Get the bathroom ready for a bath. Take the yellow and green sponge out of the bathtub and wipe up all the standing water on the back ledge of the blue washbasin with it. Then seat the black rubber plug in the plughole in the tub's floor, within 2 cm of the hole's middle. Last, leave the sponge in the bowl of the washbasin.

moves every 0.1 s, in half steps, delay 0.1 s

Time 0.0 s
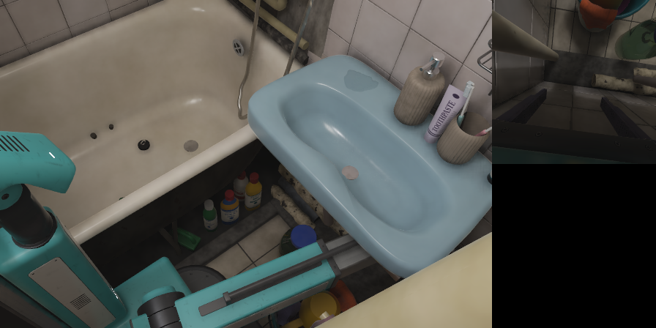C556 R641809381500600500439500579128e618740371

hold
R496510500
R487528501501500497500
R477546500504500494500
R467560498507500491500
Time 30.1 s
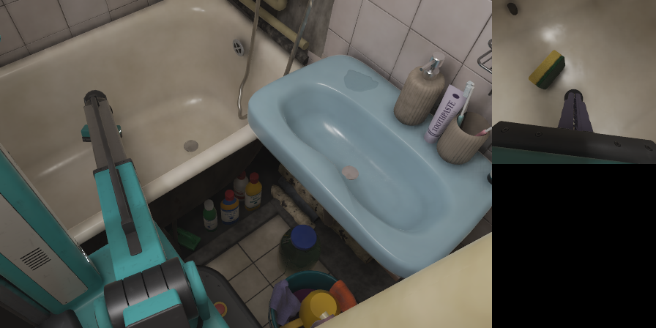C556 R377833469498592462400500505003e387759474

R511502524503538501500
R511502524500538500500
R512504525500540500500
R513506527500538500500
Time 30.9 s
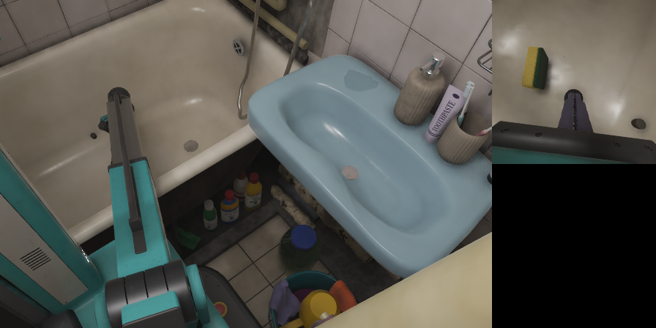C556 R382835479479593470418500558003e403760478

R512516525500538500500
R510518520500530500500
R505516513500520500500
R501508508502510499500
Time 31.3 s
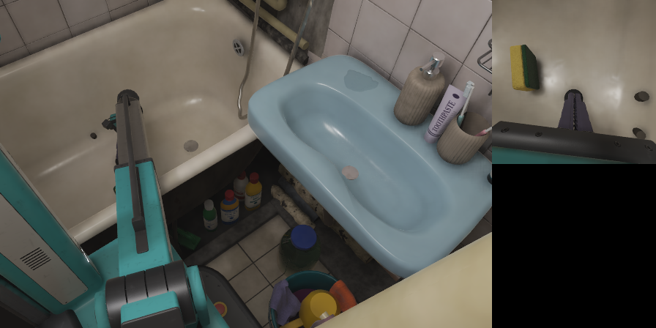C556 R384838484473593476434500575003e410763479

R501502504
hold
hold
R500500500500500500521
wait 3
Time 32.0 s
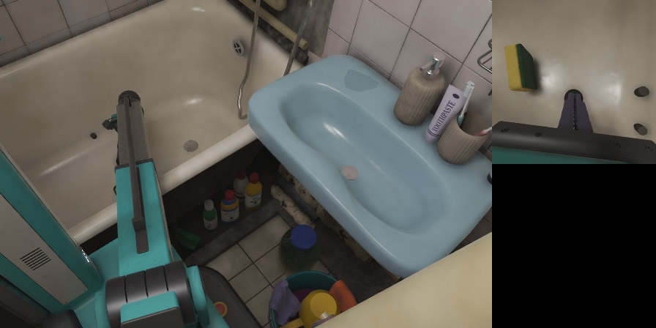C556 R384839484472593477437500577003e410764478

hold
hold
R499488498500500500504
R501468497
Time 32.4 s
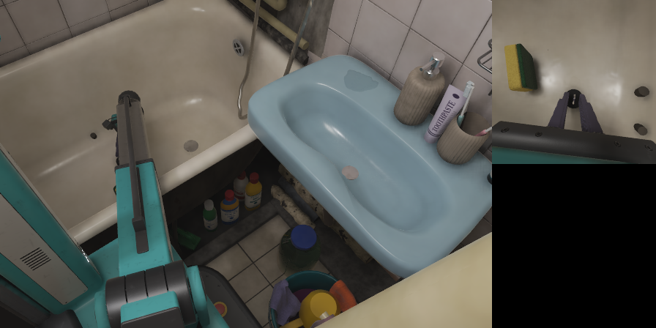C556 R384839484472593477437500577024e410764478

R503454486499494492512
R507454467499488481500
R508462454501482474511
R510466449502480471500
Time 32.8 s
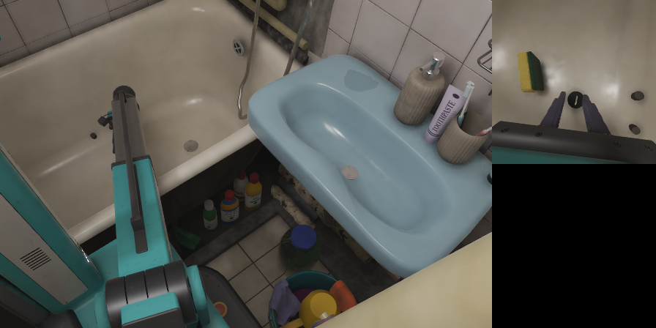C556 R385831481479595476434504575040e407756476

R510472449502480471509
R510478449502480471500
R509484451504478471508
R509490451504478471500
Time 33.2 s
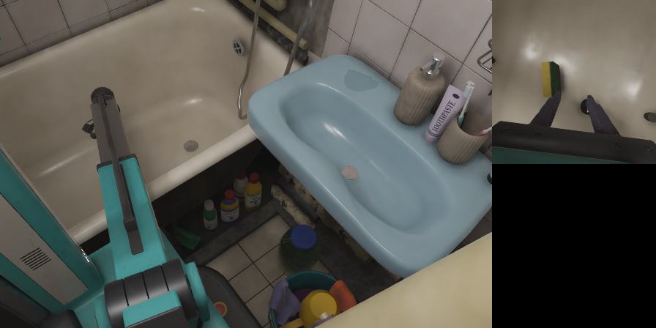C556 R387825470502597477426517565060e395749465

R509498451504478473507
R510504453504478473500
R511504455505478474505
R508504458504480477500
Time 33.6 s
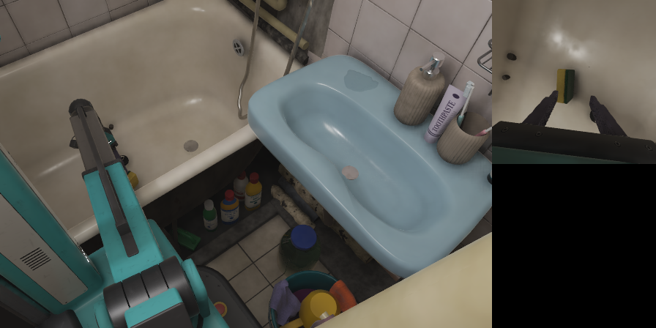C556 R389824460525595482421531553075e382749452

R506504470504486481500
R503502486
R500500496499498498500
hold
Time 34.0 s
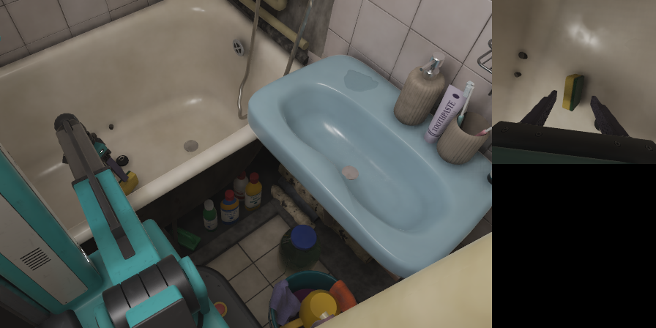C556 R390825454539591488420540546080e375752443

hold
R508518499500500500496
R516536496499502498485
R518542495
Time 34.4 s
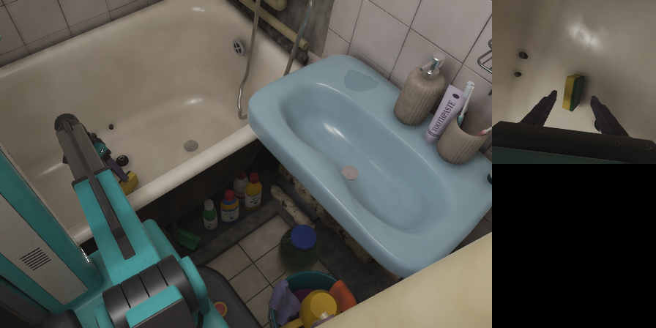C556 R391826454539591488420540545080e376753443

R516538496500500500474
R516532496
R511526496
R506514498
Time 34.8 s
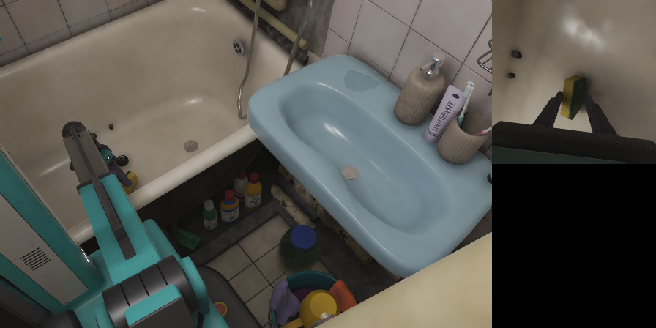C556 R394834453539591487421541545054e379760442

hold
hold
R500500500500500500464
hold
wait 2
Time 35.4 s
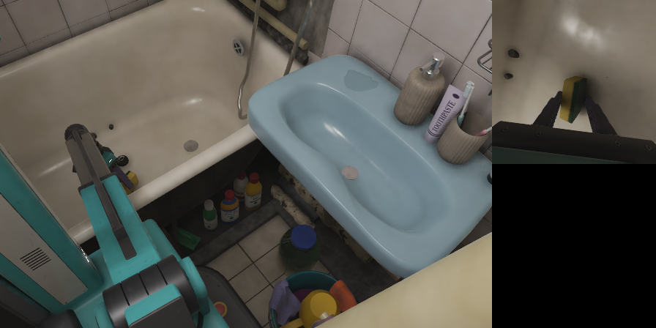C556 R395836453539591487421540545054e379762442

hold
hold
hold
hold
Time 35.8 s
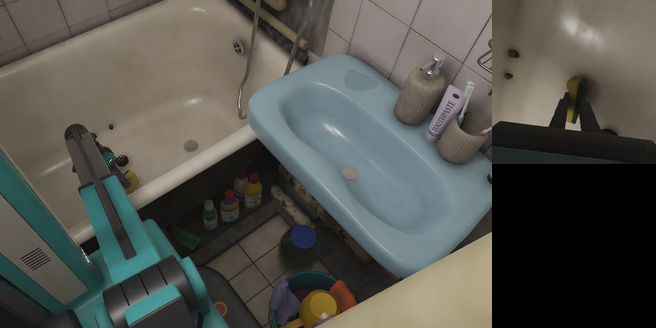C556 R395836453539591487421540545021e379762442

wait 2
R500494500
R500484500e501484502
R500474500e503474501
R500476500e501474502
R501488502
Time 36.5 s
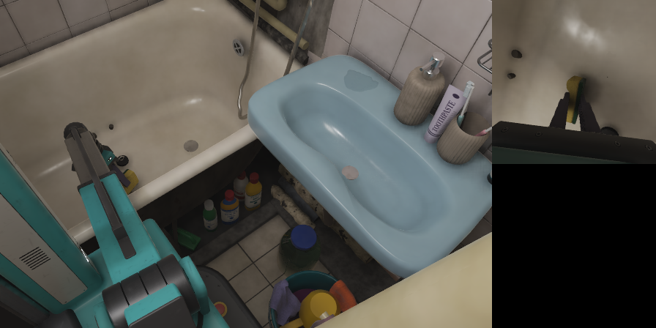C556 R395833453539591487421541545021e379759442

hold
R500500500
hold
hold
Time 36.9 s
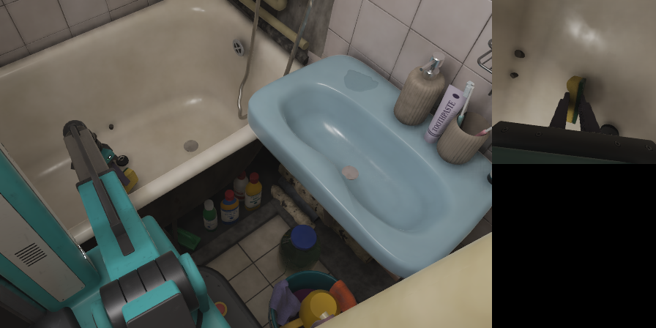C556 R395832453539591487421540545021e379757442

hold
R499472503501502504500
R498444505502504506500
R502414506504508509500
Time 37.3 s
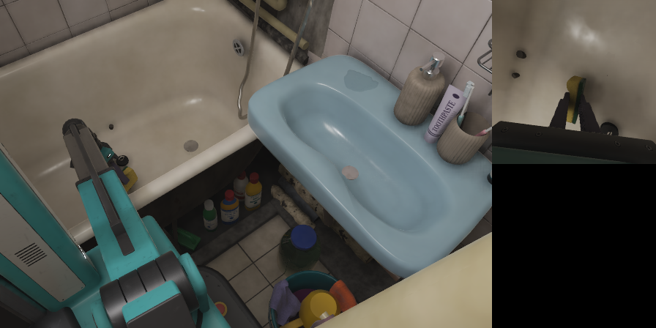C556 R395828453538592488420539546021e380755442

R507402506504508511500
R516392507504510511500
R526392507504510509500
R541394506505510509500
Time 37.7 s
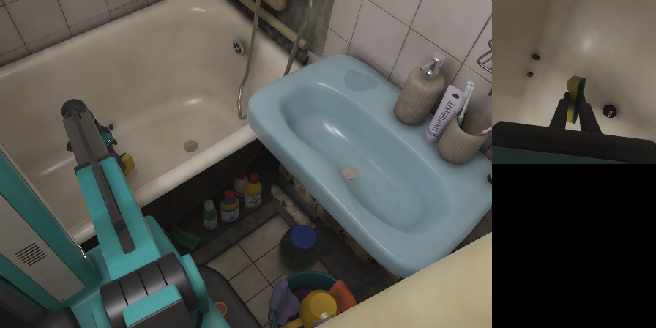C556 R397807455530595488421531553021e386736442

R552398506505508509500
R563406503505508509500
R572414504505508509500
R581420503507508506500
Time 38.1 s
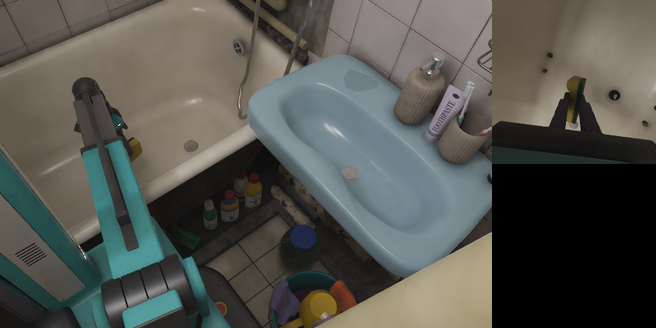C556 R408787456523597491423524559021e400716440

R585424504506506504500
R585424504506506504500
R585426504507508506500
R586426501507508506500
